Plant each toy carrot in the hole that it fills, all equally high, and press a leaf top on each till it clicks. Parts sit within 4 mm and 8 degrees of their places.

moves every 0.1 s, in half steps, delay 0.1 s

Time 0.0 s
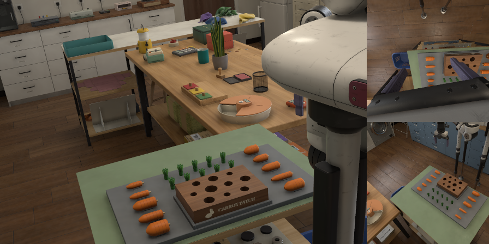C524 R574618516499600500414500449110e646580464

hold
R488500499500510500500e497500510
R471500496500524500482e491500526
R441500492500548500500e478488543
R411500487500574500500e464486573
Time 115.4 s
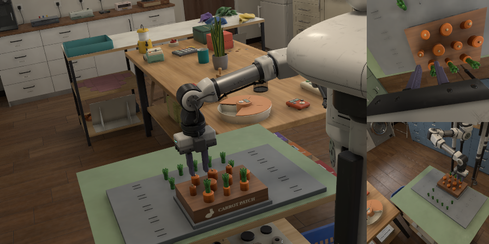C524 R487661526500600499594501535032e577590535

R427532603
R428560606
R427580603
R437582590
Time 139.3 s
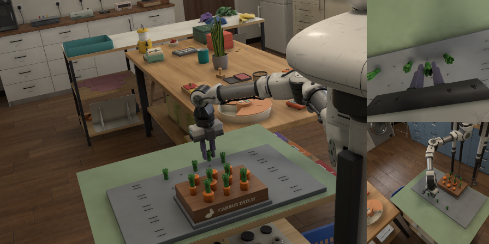C524 R500680585500600500594500534020e577608538

R550404411
R561432389
R566464380e597460476
R565490377
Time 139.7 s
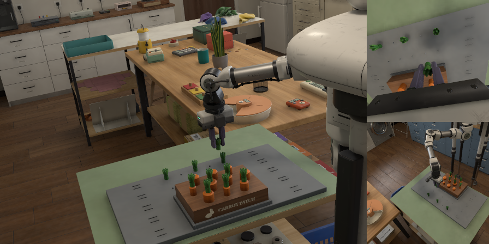C524 R511666565500600501594500535020e596595534

R564500378
R561504386
R553506400
R536508434
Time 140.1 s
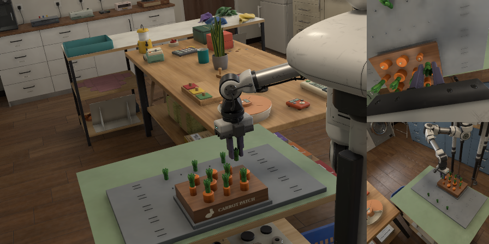C524 R523666543500600501594500535020e611591528

R518508466
R505504489
R501502496498500499500
hold
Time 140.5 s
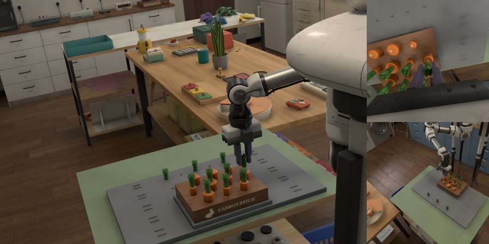C524 R525667538500600500594500535020e613590527

R500500500
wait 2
R499504502
R500508503
R500514503
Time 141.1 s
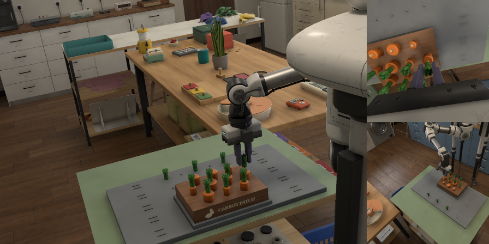C524 R525667538500600500594500535020e613591527

R500516503499500502500
R499516502
R500514500
R500510500
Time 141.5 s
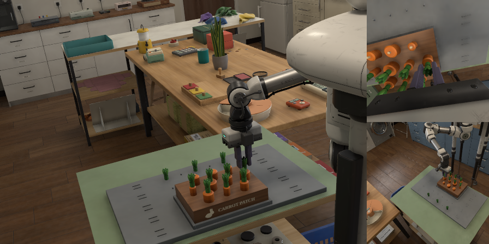C524 R525670539500600500594500535020e613592528

R500506500
hold
hold
R498502499500500500512
hold
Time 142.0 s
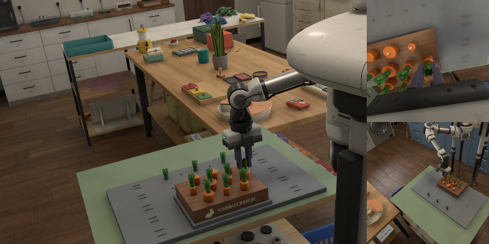C524 R525671539500600500594500535020e613592528

R500500500
hold
R500498500
R499498502
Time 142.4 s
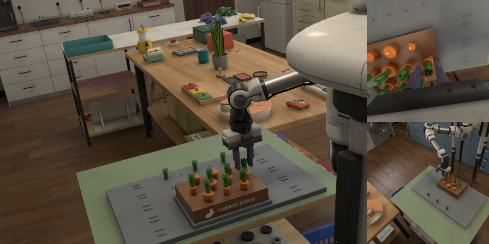C524 R525671539500600500594500535032e613592528

R495492516
R490488537
R480482575
R472480606
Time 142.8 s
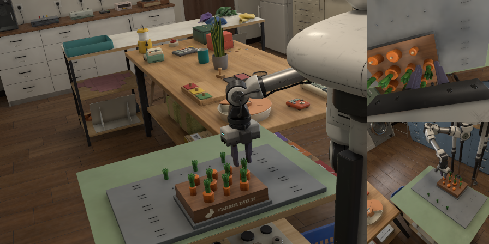C524 R523669546499600500594501535032e611593529

R468486625
R467502630
R465530633503500500500
R466556631
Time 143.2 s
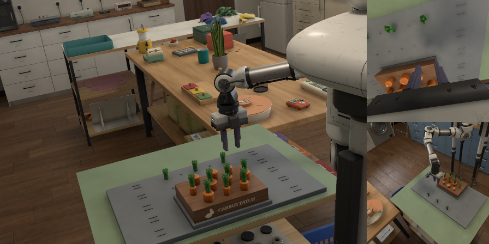C524 R517669572499600499594501534032e598598534

R470568619
R477566600
R484546563
R492526529
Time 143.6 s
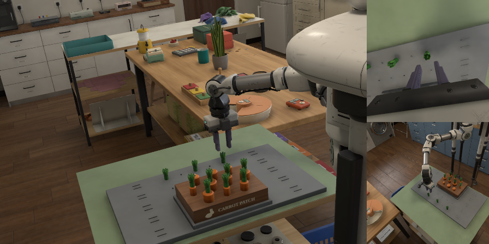C524 R512681591500600499594501534032e584608538

hold
R500502503
hold
hold
hold
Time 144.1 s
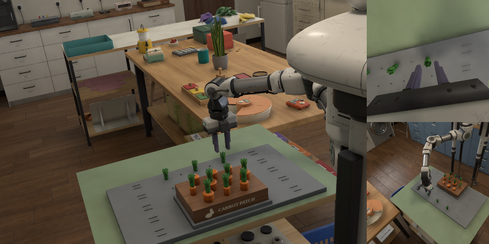C524 R512682592500600500594500534032e583609538

R500514500
R502526501
R502538501
R500540500
R498534499
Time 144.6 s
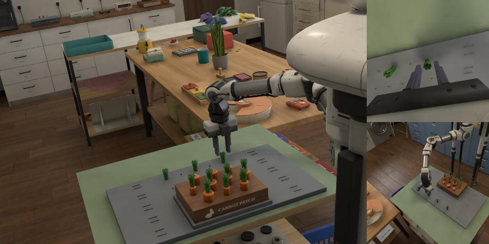C524 R512688592500600500594500534032e583612539

R500522500500500500484
R502512501
R500506500
R500502500
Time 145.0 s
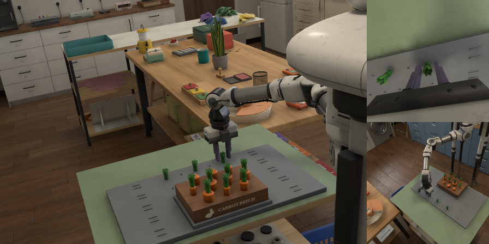C524 R512692592500600500594500534032e582614539

hold
R500500500500500500492
hold
hold
R500500500500500500504
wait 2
R500484500
R500462497
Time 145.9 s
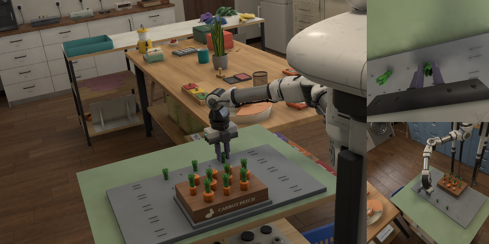C524 R512692592500600500594500534020e582614539

R500428483
R502406460
R504396424
R506406393
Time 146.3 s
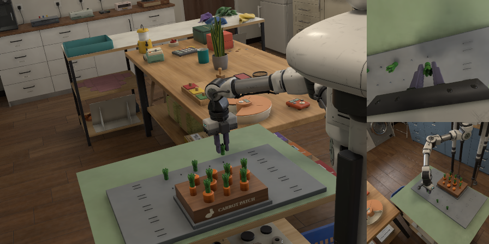C524 R512677587500600501594500534020e589603537

R507436371e559448481
R507470369
R507496371
R506506383
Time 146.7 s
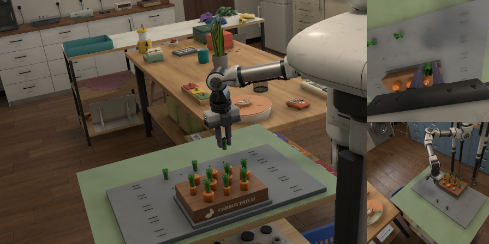C524 R513666563500600501594500535020e599594533

R506508418
R502506457
R499504484
hold
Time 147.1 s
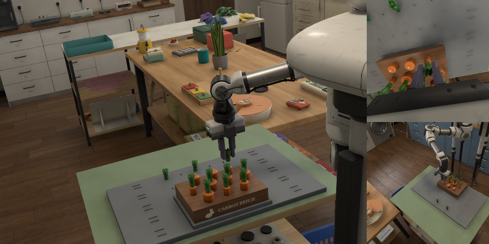C524 R514667549500600501594500534020e602593532

hold
hold
hold
R500504500
R500510500
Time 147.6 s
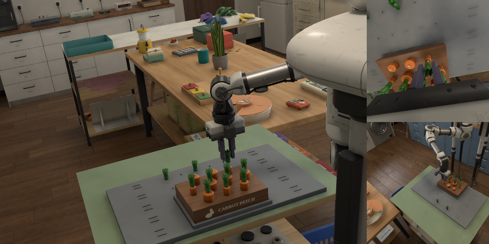C524 R513667548500600500594500535020e602593532

R500514500
R500518500
R502518501
R502516501
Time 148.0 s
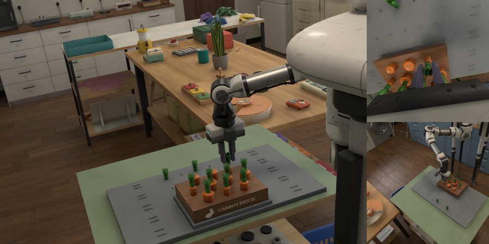C524 R514670548500600501594500535020e601594533

R500516500
hold
hold
R500504500497500500512
